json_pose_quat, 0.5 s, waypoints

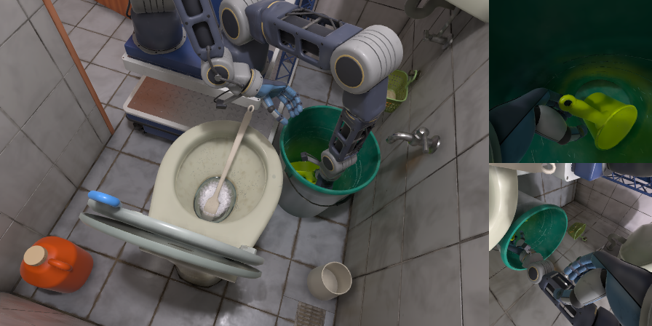R 407 315 559, 42 80 -42, -91 37 -19, 29, tips 13 19 105, 18 60 105, 3 60 105, -10 60 102. L 370 479 243, -63 -10 -77, -73 -25 64, 27, tips 13 -19 104, 17 -59 105, 3 -59 105, -11 -59 102. Camera 900 291 1165, -48 -6 -88, -30 95 10
{"right": {"position": [0.407, 0.315, 0.559], "rotation": [0.486, -0.512, 0.671, 0.227], "gripper": 0.029, "thumb": [0.013, 0.019, 0.105], "index": [0.018, 0.060, 0.105], "middle": [0.003, 0.060, 0.105], "ring": [-0.010, 0.060, 0.102]}, "left": {"position": [0.370, 0.479, 0.243], "rotation": [0.244, 0.755, -0.560, -0.238], "gripper": 0.027, "thumb": [0.013, -0.019, 0.104], "index": [0.017, -0.059, 0.105], "middle": [0.003, -0.059, 0.105], "ring": [-0.011, -0.059, 0.102]}}

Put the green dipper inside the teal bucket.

{"right": {"thumb": [0.013, 0.018, 0.105], "index": [0.018, 0.061, 0.105]}, "left": {"position": [0.370, 0.483, 0.431]}}
